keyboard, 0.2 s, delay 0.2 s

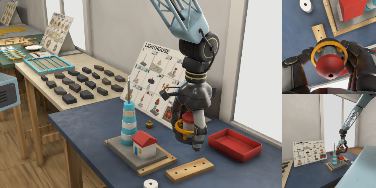R 151 457 828, -2 100 4, -19 -4 98, 86, tips 0 -56 176, 30 44 178, 0 54 178, -30 45 178. Camera 576, 0 37 93, 100 0 0

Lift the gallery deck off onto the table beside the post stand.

> d8 f10 s4 x15
